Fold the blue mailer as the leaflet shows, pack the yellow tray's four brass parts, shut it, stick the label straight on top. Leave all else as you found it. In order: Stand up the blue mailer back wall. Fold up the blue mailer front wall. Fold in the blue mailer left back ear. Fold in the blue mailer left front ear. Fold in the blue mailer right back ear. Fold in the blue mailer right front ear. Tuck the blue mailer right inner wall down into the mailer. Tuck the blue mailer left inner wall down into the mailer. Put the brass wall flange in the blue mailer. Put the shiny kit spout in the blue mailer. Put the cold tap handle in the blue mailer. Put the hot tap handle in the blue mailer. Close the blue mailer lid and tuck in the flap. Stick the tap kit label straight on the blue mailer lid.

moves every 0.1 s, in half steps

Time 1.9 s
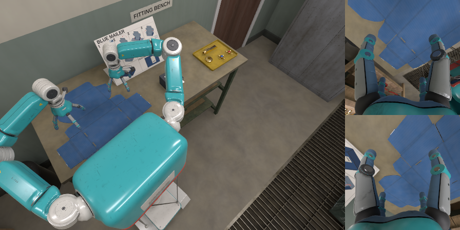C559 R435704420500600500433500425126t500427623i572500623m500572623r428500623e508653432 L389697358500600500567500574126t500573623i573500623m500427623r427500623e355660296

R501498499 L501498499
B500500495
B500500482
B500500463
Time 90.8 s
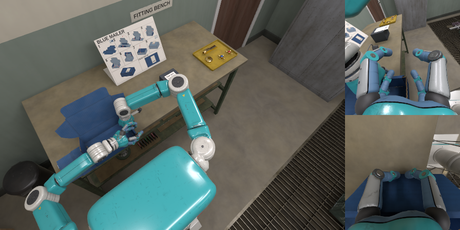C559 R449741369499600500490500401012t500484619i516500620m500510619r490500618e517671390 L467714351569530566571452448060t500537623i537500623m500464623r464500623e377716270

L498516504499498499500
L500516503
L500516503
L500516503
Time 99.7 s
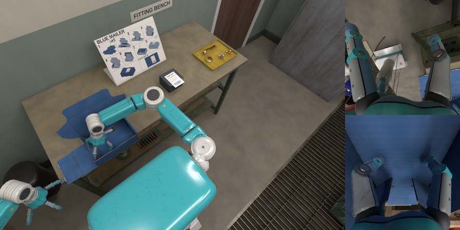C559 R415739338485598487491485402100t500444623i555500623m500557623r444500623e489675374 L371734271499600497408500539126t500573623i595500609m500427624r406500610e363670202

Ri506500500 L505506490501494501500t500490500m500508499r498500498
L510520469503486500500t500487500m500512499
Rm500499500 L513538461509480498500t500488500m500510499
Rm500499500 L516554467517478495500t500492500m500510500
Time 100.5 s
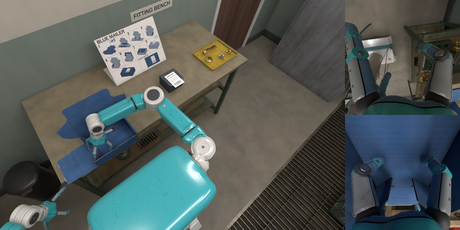C559 R415739338484598486491485402099t500444623i555500623m500556623r443500624e489675374 L377755265503598522402499518086t500553623i596500609m500453623r404500608e369668190

R503524500498500504500i508500500 L514564509527492494500t500493500m500512494
Rt500500501r501500500 L513556515526492496500t500492500m500512491
L514540528519494497500t500492498m500512490
L517516539509498498500t500492496m500511493e482532525
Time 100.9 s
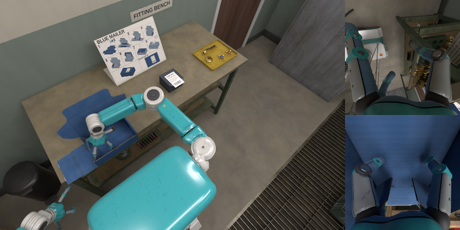C559 R415739338484598487491485402099t500444623i555500623m500556623r443500624e489675374 L380765268505593536401500513063t500544623i596500609m500468614r404500608e367674190

Ri509500500 L516494542t500491493m500503497
Rr501500499 L511478533497502500500t500488490m500504499
Ri509500499 L503468519496504501500t500488492m500503500
L498458507493504501500t500491495
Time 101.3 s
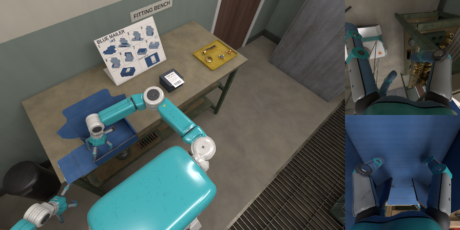C559 R415739338484598487491486401098t500444624i555500623m500556623r445500623e489675374 L382761275505593535401500515041t500528612i596500609m500474611r404500608e365677194

Ri510500499 L494452500491506502500t500498501m500503499
Rr499500500 L492448500491508502500t500500501i498500501m500511495r502500502
L491444505487514504500t500493497i496500503m500518490r503500503
Rm500500499 L491436511483520505500t500487492i495500504m500519488r505500504
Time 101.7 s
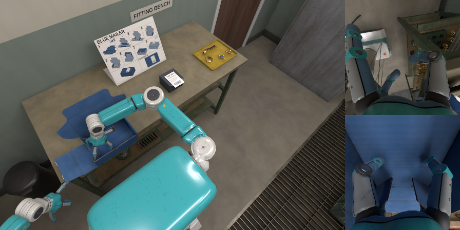C559 R415739338484598487491486401098t500444624i555500623m500556623r444500623e489675374 L380749275505596527403499523022t500523611i593500611m500487605r407500611e365671194

Rt500500499r499500500 L491428517478524506500t500499499i503500498m500491504r498500499
Ri511500499 L491422519477528507500
Rm500501500r499500500 L493422525478530509500m500485508r495500496
Rt500499500r499500500 L496426534478532509500r495500496
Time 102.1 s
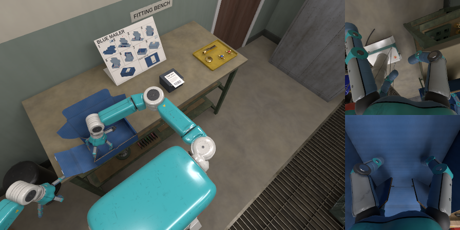C559 R415739338484598487491485402099t500444623i555500623m500556623r444500623e489675374 L378734279503599510410499544034t500524611i596500609m500477610r405500610e362670202

L498430542480532510500e478496580
Rm500501501 L502434550481532512500r496500496
Rt500499501 L506440554484532512500
Ri512500499 L509444557485530511500r497500497
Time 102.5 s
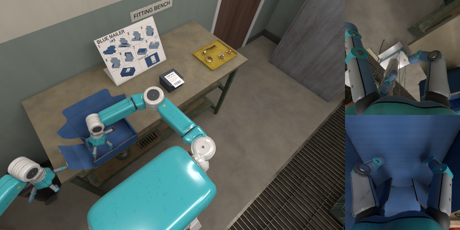C559 R415739338484598487491485402100t500444623i555500623m500558623r444500623e489675374 L379720290496600496423499564036t500525611i596500609m500476611r404500609e358669221

Rm500499500 L514452557487526509500r497500497
L524464556490518509500
L529472555491512508500e510484583
Rm500499500 L531476555493510507500e518468576
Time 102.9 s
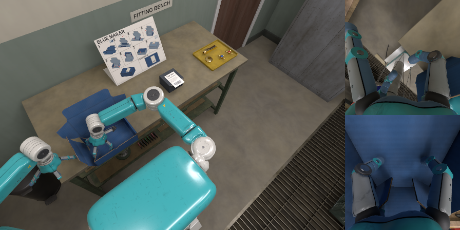C559 R415739338484598487490486402099t500444623i555500623m500557623r444500623e489675374 L384713301488599489433500574036t500524611i596500609m500476611r404500609e359667240

L533478554495510507500e524456568
L530480548495508507500e525460561
Ri513500499 L513488523
L485500484500500500500
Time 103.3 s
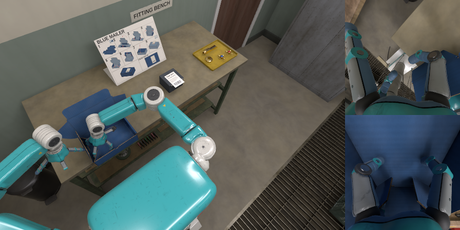C559 R415739338484598487491485402099t500444623i555500623m500556623r444500623e489675374 L388710309484598487436500577036t500524611i596500609m500476611r404500609e363659252

L462514446504496496500
L448526425505492493500r497500497
L447540418505490493500
L449556420507490493500r497500497
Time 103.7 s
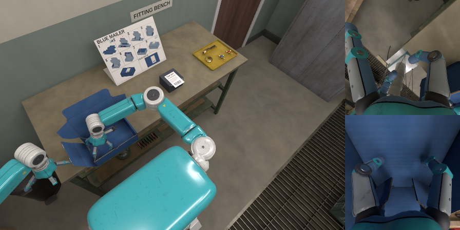C559 R415739338484598487490485402099t500444623i555500623m500556623r444500623e489675374 L377717293489599490432500573036t500524611i596500609m500476611r402500607e359662233

Ri514500499m500499500 L457546417507488493500r500500499
Rr500500501 L470514411506486492500r502500501
L484476426508472490500
Rt500499500 L492446459510452488500
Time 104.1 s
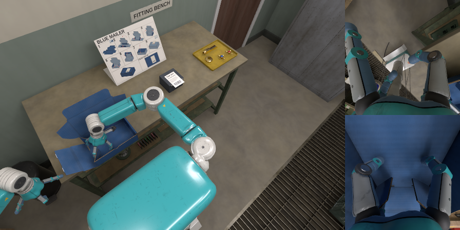C559 R415739338484598487491485402099t500444623i556500623m500556623r443500624e489675374 L372718276497600496420500560036t500524611i596500609m500476611r406500611e362662209

R503524500r501500500 L497432494512440486500r498500498
L498430518510436488500r498500498
L499440525509442489500r498500498
Rt500499500i514500498 L500452524508452490500
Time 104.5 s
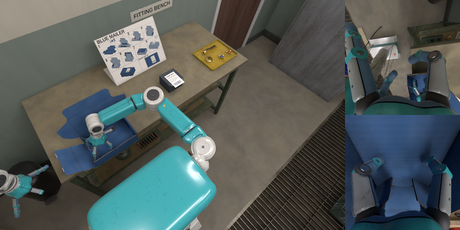C559 R414739338484598487491485402099t500444623i556500623m500556623r444500624e489675374 L372704279506600504402505520036t500524611i596500609m500476611r408500612e364659205

L501468516506468492500r498500498
Rr500500499 Lr498500498
L500496503r498500498
Rm500500501 Lr498500498
hold
Lt500502502i499500501m500498502r498500498
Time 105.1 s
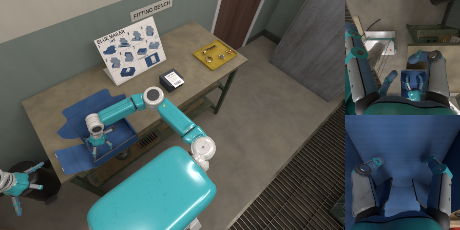C559 R414739338485598487491485402099t500444623i556500623m500556624r444500623e489675374 L372701281508599507401507510036t500525611i596500609m500476611r410500614e364658206

Rm500500499 Lt500512509i494500505m500488509r502500501
Rm500500499 Lt500527514i485500511m500470514r509500506
Rr499500500 Lt500538510i480500512m500461510r514500507
Lt500531504i482500510m500465503r512500506
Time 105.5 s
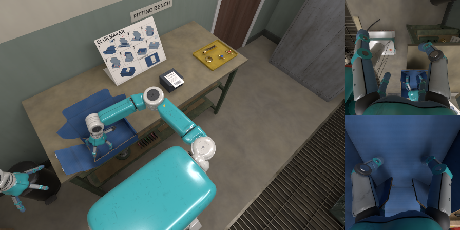C559 R414739338485598487491485402099t500444623i556500623m500556623r444500623e489675374 L372701281508599507401507511089t500551625i583500618m500449625r421500621e364658206

Lt500522498i489500505m500479498r507500502
Lr501500499
Ri514500497 Lr498500498
Lr497500497
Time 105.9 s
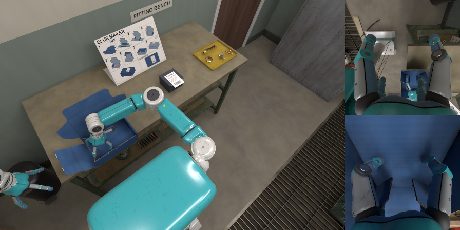C559 R414739338485598487491485402099t500444623i556500623m500556623r444500623e489675374 L372701281508599507401507511126t500572623i573500623m500428623r431500626e364658206

R503516497 Lm500499500r496500497
R500504497i514500498r499500501
R496494493e500496500
R488486487500500500500t500500501i507500499e488486487
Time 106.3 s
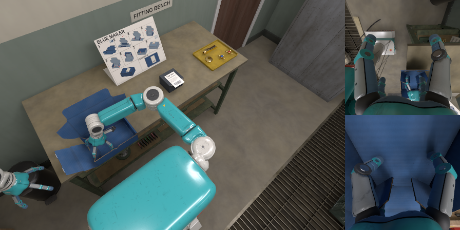C559 R414739337484598487491485402100t500443623i569500621m500556623r443500624e489675374 L372702281508599507401507511126t500573623i573500623m500427623r428500623e364658206

R480482481503500497500t500502500i498500501m500498500r501500500 L497504508501500499500t500491500i491500500m500508500r508500500
R476484479506498495500t500506500i487500503m500492501r507500500 L489516526503500494500t500487500i488500500m500512500r512500500
R478478482506498492500t500511500i479500504m500485501r514500500 L481532547508500490500t500488500i489500500m500511500r511500500
R485460487505500493500t500515500i474500502m500479499r521500499 L473542565510498488500t500492499i489500499m500510499r510500499
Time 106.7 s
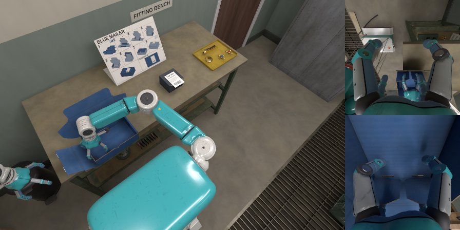C559 R409734334489599491491490401082t500451624i554500624m500546624r452500624e483672367 L368707289513599511401512511107t500560623i560500623m500440624r440500624e362661210

R493440493504500496500t500495499i498500499m500507499r495500499 L474548564510498488500t500494500i490500500m500510500r510500500
R500428497503500497500t500490500 L483552553510500488500t500495500i495500500m500504500r504500500
R517432509503500497500t500493500i506500499m500511500r490500500 L496554534510500488500t500495500i497500500m500504500r504500500
R541454530504500496500e533466527 L505556517509500489500t500499501i489500500m500510500r510500500e494522505
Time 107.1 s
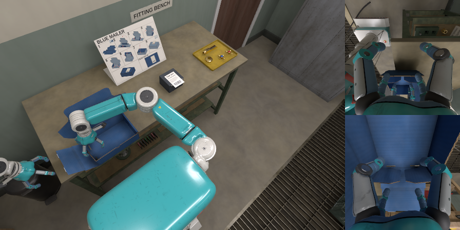C559 R411721335492599493490492401094t500446623i554500623m500553623r447500623e482665365 L365718299522596518403520511093t500553623i553500623m500447623r447500623e359667217

R564476553505500493500e550474546 L511554509509500492500t500502500i498500500m500502500r502500500e497516497
R578490565505500493500e562486557 L512550508507500493500t500498500i495500500m500505500r505500500
R576508563505500493500e563496554 L508536503504500496500t500498500i504500500m500497500r497500500
R568526557505500493500e559506547 L504516502t500498500
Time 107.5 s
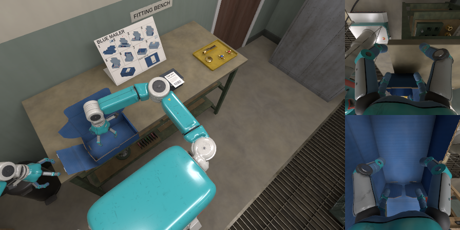C559 R426721349496600497490496401093t500447623i553500623m500553623r447500623e495661376 L367728300526594521404524512089t500552623i549500623m500451623r451500624e358671217

R550546541503500494500e538518533 L501502499501500499500
R529562523504500496500
R512568510504500496500
R507564505
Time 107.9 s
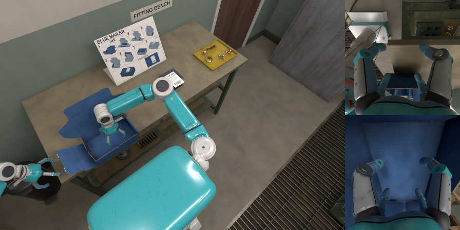C559 R432734354499600499490499400093t500447623i553500623m500553623r447500623e499667381 L367728300527594522404524512090t500552623i551500623m500449623r449500624e358671217

R504552504501500499500
R501536501
R501526499
R500524497
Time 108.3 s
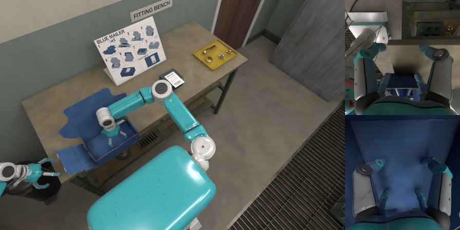C559 R432741354500600500490500400093t500447623i554500623m500553623r447500623e499672381 L367728300527594522404524512090t500552623i551500623m500449623r449500624e358671217

R501524499i499500500
R503524497
Ri498500501
Rt500501500
Ri497500502
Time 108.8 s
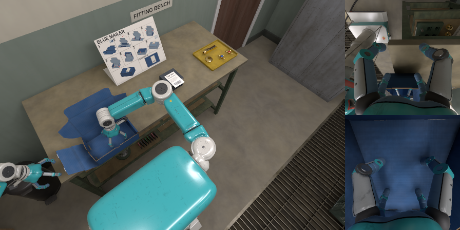C559 R432741354500600500490500400093t500447623i554500622m500553623r447500623e498672381 L367728300527594522404524512090t500552623i551500623m500449623r449500624e358671217

L510506508506500495500
L525520518514498482500
Ri496500502 L537518526517498480500
L541494533513500485500
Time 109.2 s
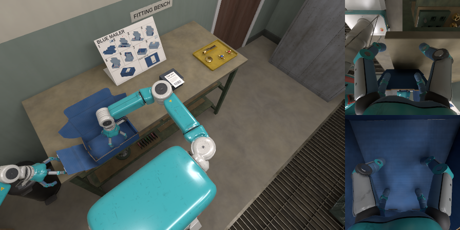C559 R432741354500600500490500400093t500447623i554500622m500553623r447500623e498672381 L373731304536588530407533514090t500552623i551500623m500449623r449500624e358674216

L545470538504500496500
Rt500502500i495500502 L545456538494500508500
L546450539487500515500t500497500i497500500m500503500r503500500
L548450540485498516500t500493500i491500500m500509500r509500500
